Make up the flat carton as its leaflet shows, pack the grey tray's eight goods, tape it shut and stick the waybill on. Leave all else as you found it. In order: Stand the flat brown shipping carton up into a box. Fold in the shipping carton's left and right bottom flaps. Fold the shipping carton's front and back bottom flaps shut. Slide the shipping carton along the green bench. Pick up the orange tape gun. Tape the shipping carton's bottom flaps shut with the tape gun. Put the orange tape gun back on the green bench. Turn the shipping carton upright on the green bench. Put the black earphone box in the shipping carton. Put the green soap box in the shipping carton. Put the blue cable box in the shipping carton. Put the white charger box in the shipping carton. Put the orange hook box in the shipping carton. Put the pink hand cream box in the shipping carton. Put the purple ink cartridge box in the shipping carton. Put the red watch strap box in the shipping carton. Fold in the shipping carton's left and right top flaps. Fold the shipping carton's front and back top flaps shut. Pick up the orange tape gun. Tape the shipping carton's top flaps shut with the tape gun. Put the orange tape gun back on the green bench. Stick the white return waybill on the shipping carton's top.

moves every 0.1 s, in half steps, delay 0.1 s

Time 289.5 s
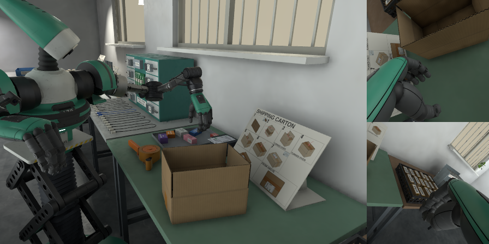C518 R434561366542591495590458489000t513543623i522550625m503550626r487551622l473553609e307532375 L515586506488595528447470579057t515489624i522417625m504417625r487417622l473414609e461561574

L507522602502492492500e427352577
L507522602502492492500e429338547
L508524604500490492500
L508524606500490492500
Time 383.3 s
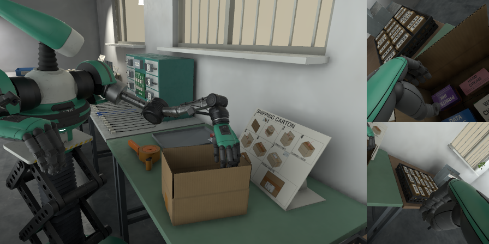C518 R434561366542591495590458489000t513543623i522550625m503550625r487551622l473553609e307532375 L533597442500600503477497597051t515486624i521421626m504420625r488420622l473417609e471573517

L504432564499482501500
L511462589499472501500
L515486606499468504500
L515496611499466504500
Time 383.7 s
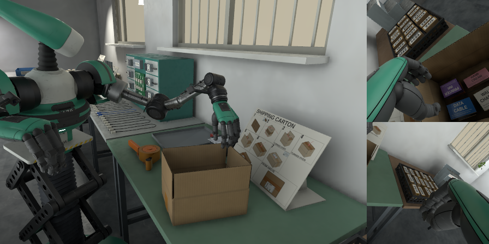C518 R434561366542591495590458489000t513543623i522550625m503550625r487551622l473553609e307532375 L534582455499600502464498593051t515486624i521421626m504420625r488420622l473417609e472571525

L514502610497464503500
L512508608499464501500e480516584
L512514608500464503500
L512516608499466504500
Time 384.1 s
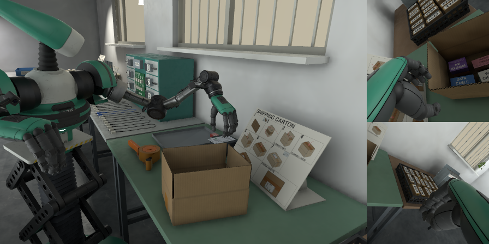C518 R434561366542591495590458489000t513543623i522550625m503550625r487551622l473553609e307532375 L537582478497600499441499580051t515486624i521421626m504420625r488420622l473417609e469576543

L512520608499466504500
L512522608500464503500
L511526607499464501500
L512526606499466501500
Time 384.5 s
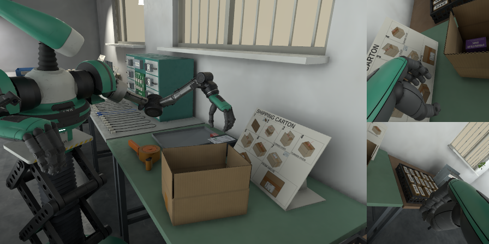C518 R434561366542591495590458489000t513543623i522550625m503550625r487551622l473553609e307532375 L539586502495600497422498562051t515486624i521421625m504420625r488420622l473417609e462578559

L512528606500466503500
L512530606500464503500
L512530606500464500500
L512530606500466500500
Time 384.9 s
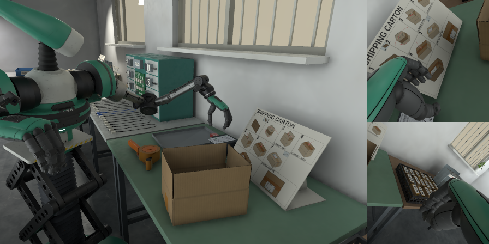C518 R434561366542591495590458489000t513543623i522550625m503550625r487551622l473553609e307532375 L542592525495600494408498539051t515486624i521421626m504420625r488420622l473417609e454580571

L512528606500466503500
L512530606500464503500
L515530606500464500500
L513528604500464500500
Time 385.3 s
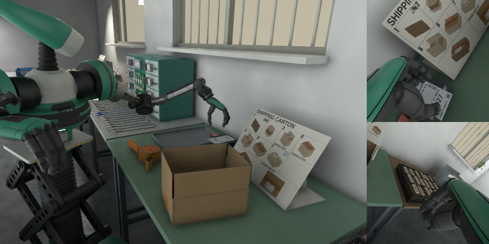C518 R434561366542591495590458489000t513543623i522550625m503550625r487551622l473553609e307532375 L545598547496600492401497514051t515486624i521421626m504420625r488420622l473417609e447582576

L513526604500464500500
L515526606500464500500
L515524606499464501500
L516522607499464501500
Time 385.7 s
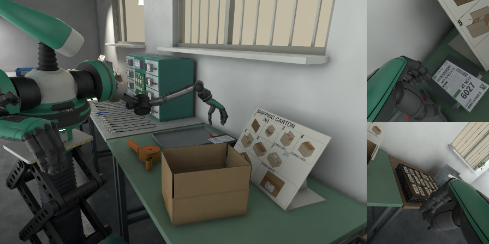C518 R434561366542591495590458489000t513543623i522550625m503550625r487551622l473553609e307532375 L548604570499599490401497487051t515486624i521421625m504420625r488420622l473417609e444582578

L518520605500464500500
L519518607500464500500
L515512581500472500500
L507504539
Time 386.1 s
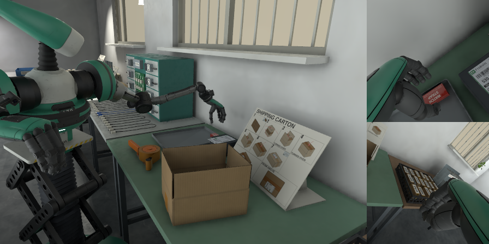C518 R434561366542591495590458489000t513543623i522550625m503550625r487551622l473553609e307532375 L551609594501599488408496461051t515486624i521421626m504420625r488420622l473417609e446579579

L502502507
L500500497503500500500
hold
hold
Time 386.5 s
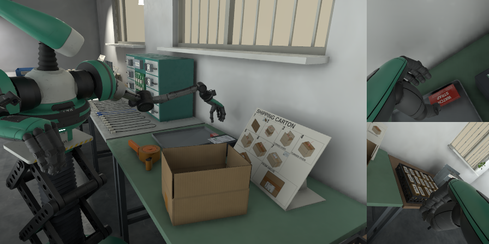C518 R434561366542591495590458489000t513543623i522550625m503550625r487551622l473553609e307532375 L552609599502599489410496456051t515486624i521421625m504420625r488420622l473417609e448578579

hold
L507536498t500501500i500498500m500498500r500498500l500499500
L513570495500502500500
L511582494t500501500
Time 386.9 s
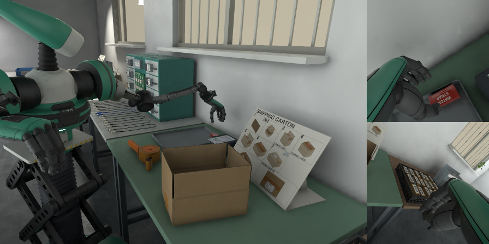C518 R434561366542591495590458489000t513543623i522550625m503550625r487551622l473553609e307532375 L553612598501599489410497456051t515487624i521420625m504420625r488419622l473417609e448578578

L508572497
L506558497
L501544499
L499524499
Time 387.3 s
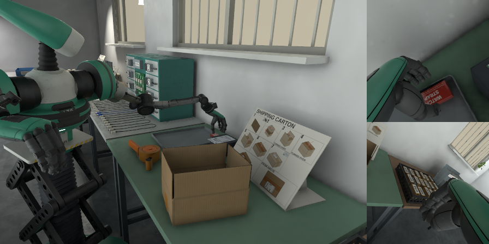C518 R434561366542591495590458489000t513543623i522550625m503550625r487551622l473553609e307532375 L555628598501599489410496457054t515487624i521419625m504419625r488418622l473416609e449581574

L500508500
hold
hold
hold
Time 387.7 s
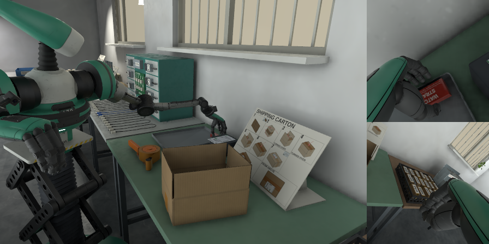C518 R434561366542591495590458489000t513543623i522550625m503550625r487551622l473553609e307532375 L555631597501599489410496457054t515487624i521419625m504419625r488418622l473416609e449582574

L499502501
L500506500
L499510499
L500508500
L500508500
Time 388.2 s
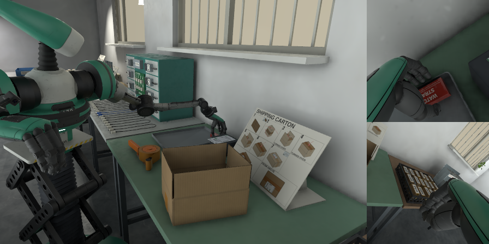C518 R434561366542591495590458489000t513543623i522550625m503550625r487551622l473553609e307532375 L555633597501599489410496457054t515487624i521419625m504419625r488418622l473416609e449582573

L500508500
L500508500
L500508500
hold
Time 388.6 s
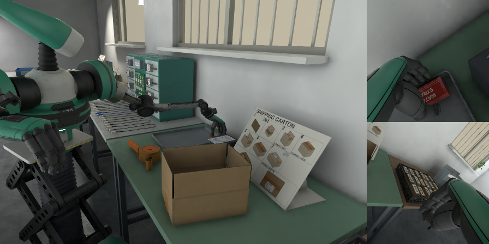C518 R434561366542591495590458489000t513543623i522550625m503550625r487551622l473553609e307532375 L555634598501599489410497457054t515487624i521419625m504418625r488418622l473416609e450583573

Lm501501500
hold
hold
L500488500
L499478499
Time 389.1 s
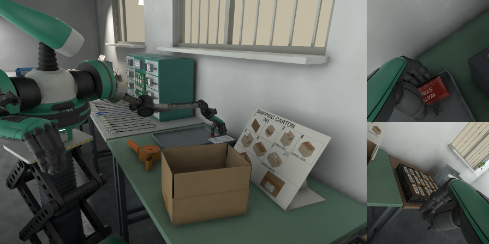C518 R434561366542591495590458489000t513543623i522550625m503550625r487551622l473553609e307532375 L555635598501599489410496457054t515487624i521419625m504418625r488418622l473416609e450583573

L491480498
L486490495
L490496496
hold
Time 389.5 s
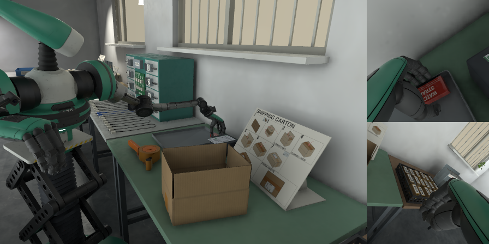C518 R434561366542591495590458489000t513543623i522550625m503550625r487551622l473553609e307532375 L553631597502599489410497457054t515487624i521419625m505419625r488418622l473416609e447583574

hold
L500500500
L500502500
L500504500
L500506500
L500506500
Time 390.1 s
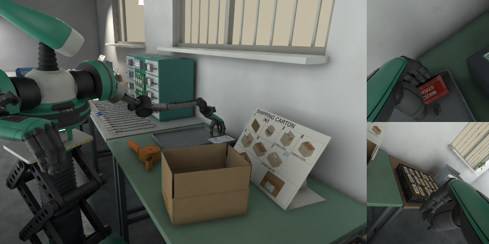C518 R434561366542591495590458489000t513543623i522550625m503550625r487551622l473553609e307532375 L553632597501599489410496457054t515487624i521419625m505419625r488418622l473416609e447584574

L500508500
L500500500m499499500
hold
L500498500
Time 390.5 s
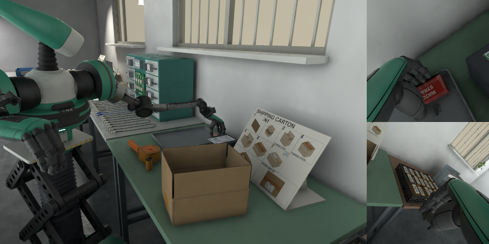C518 R434561366542591495590458489000t513543623i522550625m503550625r487551622l473553609e307532375 L553632597502599489410497457053t515487624i521419625m504420625r488418622l473416609e447584574

hold
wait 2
L494500500
L489500501
L487502499
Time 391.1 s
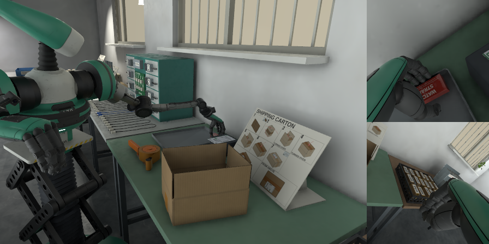C518 R434561366542591495590458489000t513543623i522550625m503550625r487551622l473553609e307532375 L553632597501599489410497457054t515487624i521419625m504419625r488418622l473416609e447584574

L487504496
L486502495
L484502494
L483502492
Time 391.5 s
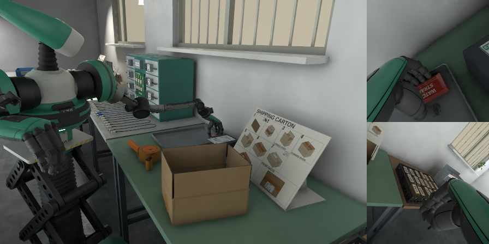C518 R434561366542591495590458489000t513543623i522550625m503550625r487551622l473553609e307532375 L549633596502599489410497457054t515487624i521419625m504418625r488418622l473416609e443586576

L483502492
hold
hold
L500498500
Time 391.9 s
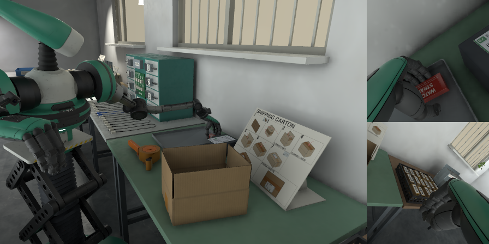C518 R434561366542591495590458489000t513543623i522550625m503550625r487551622l473553609e307532375 L547633595502599489410497457054t515487624i521419625m504418625r488418622l473416609e440588576

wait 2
L504500501
L510502504
L510506504
L507508504
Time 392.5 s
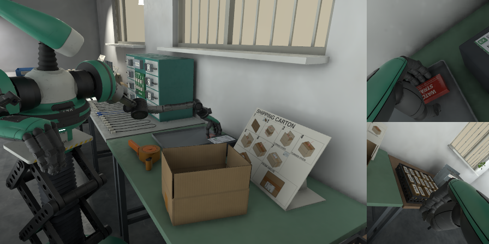C518 R434561366542591495590458489000t513543623i522550625m503550625r487551622l473553609e307532375 L548634595501599489410496457054t515487624i521419625m504418625r488418622l473416609e441588576

hold
hold
hold
Lt500494500i500506500m500505500r500506500l500505500
Lt500489500i500511500m500511500r500511500l500510500
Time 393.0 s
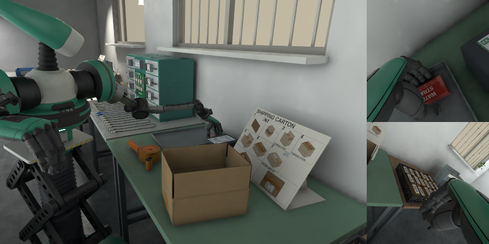C518 R434561366542591495590458489000t513543623i522550625m503550625r487551622l473553609e307532375 L549635595501599489410497457054t515487624i521419625m504418625r488418622l473416609e442587576

Lt500488500i500512500m500512500r500512500l500511500
Lt500496500i500502500m500501500r500505500l500505500
Lt501491498i499504499m501501499r500504500l500504500
Lt501484496i499507498m501502499r500502499
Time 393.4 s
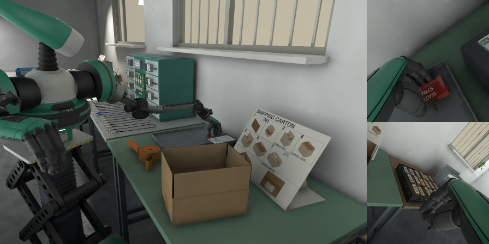C518 R434561366542591495590458489000t513543623i522550625m503550625r487551622l473553609e307532375 L549635595501599489410497457036t515479625i521428626m504428625r488429622l473427609e442587576

Lt501484496i500509498m500504499r500503499
Lt500484496i500510498m500505499l500502500
Li500511498
hold
Li500510498
hold
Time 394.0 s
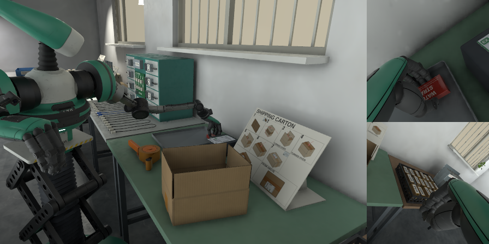C518 R434561366542591495590458489000t513543623i522550625m503550625r487551622l473553609e307532375 L549635595501599489410497457033t516476624i521428625m504428625r487429622l473431609e442587576

L500478500
L500440500
L498414490500504500500
L492412471499510501500
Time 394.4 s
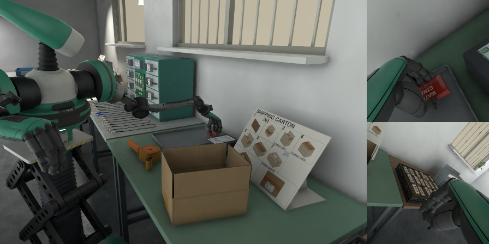C518 R434561366542591495590458489000t513543623i522550625m503550625r487551622l473553609e307532375 L549627595502599489410497457033t516476624i521428625m504428625r487429622l473431609e442586577

L483428444497520500500
L478450417496530502500
L476464402496534502500
L474466398494536500500
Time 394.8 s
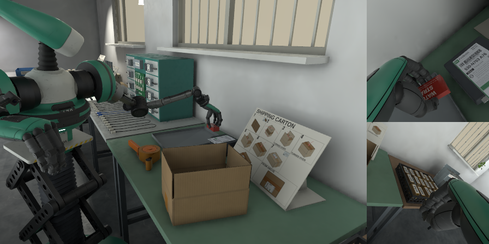C518 R434561366542591495590458489000t513543623i522550625m503550625r487551622l473553609e307532375 L545613581499599487404496473033t516476624i521428625m504428625r487429622l473431609e440585579

L474466398494538500500
L474464398496538502500t499485496
L474464398496538502500
L477462398494538500500e513492498
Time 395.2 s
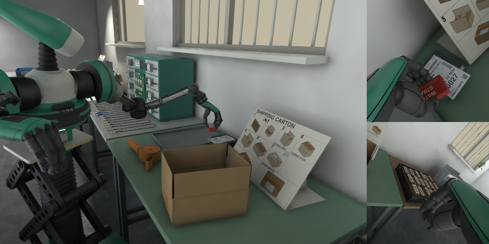C518 R434561366542591495590458489000t513543623i522550625m503550625r487551622l473553609e307532375 L539605560496599486400495499033t515476624i521429625m504428625r487429622l473431609e439587578

L477460398494538500500
L477460398494540500500
L477460398494540500500
L478462396496538502500
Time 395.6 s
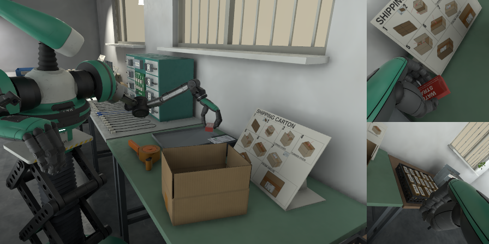C518 R434561366542591495590458489000t513543623i522550625m503550625r487551622l473553609e307532375 L534597538491598485404496528033t515477624i521429625m504428625r487429622l473431609e442585577

L478462396496538502500
L477462395496538499500
L478464393496538499500
L478466393496536499500
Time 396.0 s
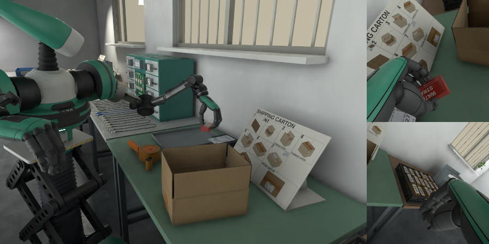C518 R434561366542591495590458489000t513543623i522550625m503550625r487551622l473553609e307532375 L529590516487598487416496553033t515477624i521429625m504428625r487429622l473431609e450582573

L478470393497536500500
L477474392497536500500
L478476391497534500500
L478480391497532500500
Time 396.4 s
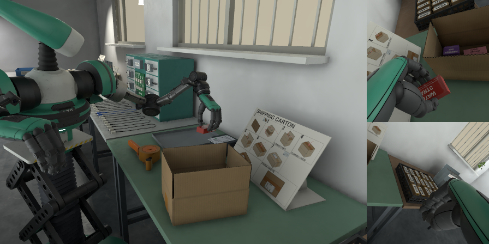C518 R434561366542591495590458489000t513543623i522550625m503550625r487551622l473553609e307532375 L524584493483598490433496574033t515477624i521429625m504428625r487429622l473431609e460579563

L475484391497532500500
L475490391497532500500
L475494391497530500500
L474498392499528499500
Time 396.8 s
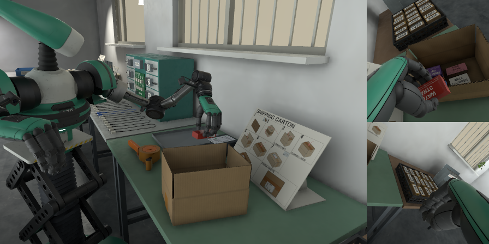C518 R434561366542591495590458489000t513543623i522550625m503550625r487551622l473553609e307532375 L519581472481598492450497586033t515477624i521429625m504428625r487429622l473431609e467578547

L474502392499526499500
L474508392500524500500
L476524402500522500500
L479548419500518500500
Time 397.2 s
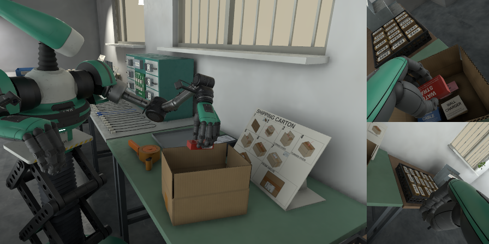C518 R434561366542591495590458489000t513543623i522550625m503550625r487551622l473553609e307532375 L513582446479598497470496595033t515477624i521429625m504428625r487429622l473431609e471575529

L486574444499510499500
L493596472
L497606489
L500610494
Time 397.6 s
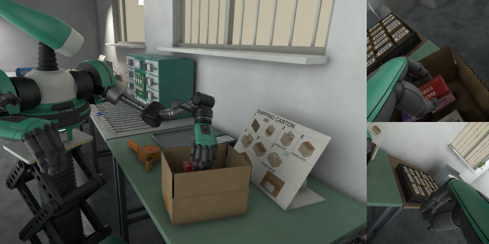C518 R434561366542591495590458489000t513543623i522550625m503550625r487551622l473553609e307532375 L511600436479598499477496597033t515477624i521429625m504428625r487429622l473431609e468579521

L498602496
L499590499500500500500
L500572500
L500552500
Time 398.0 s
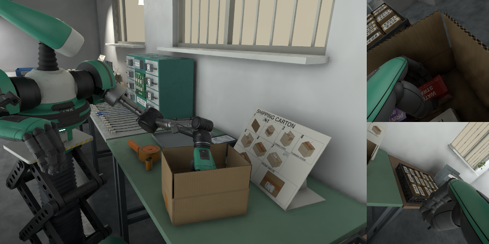C518 R434561366542591495590458489000t513543623i522550625m503550625r487551622l473553609e307532375 L510621435479598499477496597033t515477624i521429625m504428625r487429622l473431609e464586521

L499532501
L500512500
hold
hold
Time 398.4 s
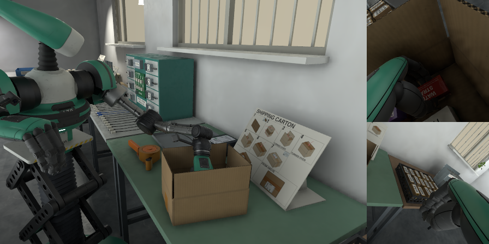C518 R434561366542591495590458489000t513543623i522550625m503550625r487551622l473553609e307532375 L510627435479598499477496597033t515477624i521429625m504428625r487429622l473431609e462588521

hold
Lt499492499i500505499m500502500r500501500
Lt501500500i500501500m500501500r500501500
Lt500501500i500499500m500499500r500499500l500499500
Lt500501500i500498500m500498500r500498500l500498500
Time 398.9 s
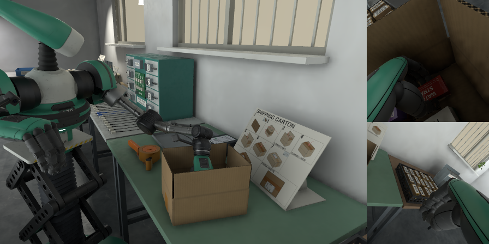C518 R434561366542591495590458489000t513543623i522550625m503550625r487551622l473553609e307532375 L510627435479598499477496597035t515478624i521428626m504428625r487429622l473431609e462588521

Lt500501500i500497500m500497500r500497500l500497500
Lt500502500i500497500m500497500r500497500l500496500
Lm500499500
Lt500502500r500498500l500495500
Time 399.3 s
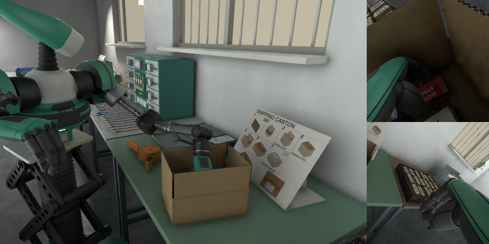C518 R434561366542591495590458489000t513543623i522550625m503550625r487551622l473553609e307532375 L510627435479598499477496597040t515480624i521425626m504425625r487425622l473427609e462588521

Lm500499500l500495500
Lm500499500
Lt500501500
Ll499500500
L499474501
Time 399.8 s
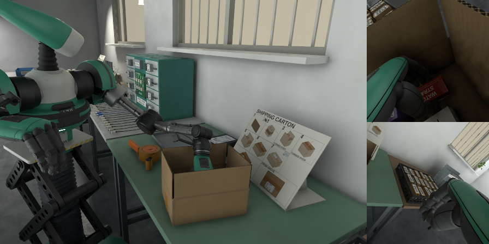C518 R434561366542591495590458489000t513543623i522550625m503550625r487551622l473553609e307532375 L510627435479598499477496597042t515482624i521424626m504424625r487424622l473422610e462588521

L499430501
L500398503
L502388504
L502388507
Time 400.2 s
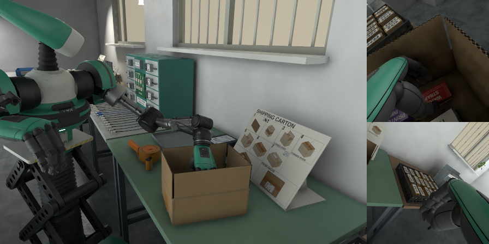C518 R434561366542591495590458489000t513543623i522550625m503550625r487551622l473553609e307532375 L510614435479598498477497597043t515482624i521424626m504424625r487424622l472422610e464585522

L503390508
L501394517499498499500
L500400530494494495500
L498414552488488489500
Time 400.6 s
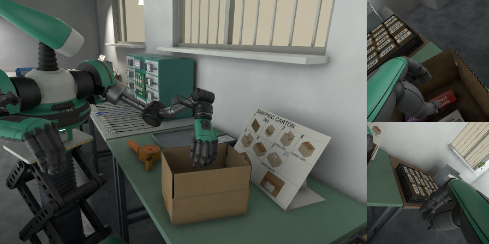C518 R434561366542591495590458489000t513543623i522550625m503550625r487551622l473553609e307532375 L511590437480598498476497597043t515482624i521424626m504424625r487424622l472422610e469578521

L494436578482482484500
L489454595479480481500
L485466603479478478500
L482472603479478478500
